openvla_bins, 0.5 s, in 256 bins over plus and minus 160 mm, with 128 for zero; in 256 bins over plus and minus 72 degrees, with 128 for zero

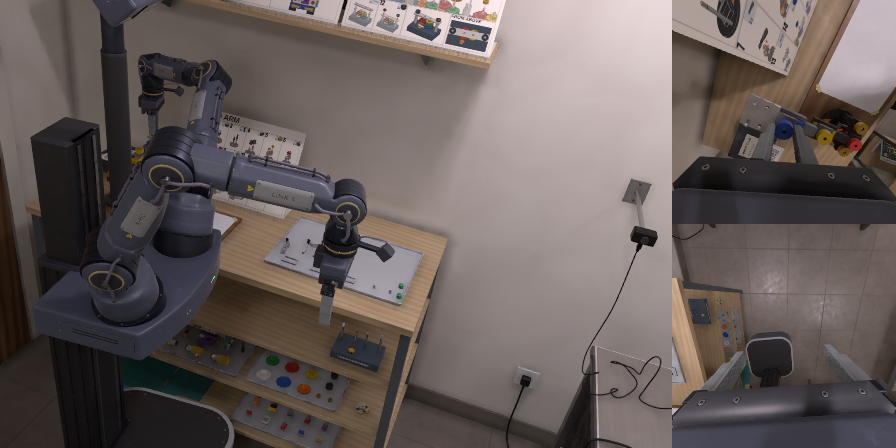R -8 150 1241, -13 84 52, -23 49 -84, 110. L -616 -321 2127, -13 84 52, -3 52 -85, 25. Base. Camera 1136, 13 -84 -52

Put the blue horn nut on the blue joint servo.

128 128 128 128 128 128 255 128 128 128 124 154 144 93 128 128 128
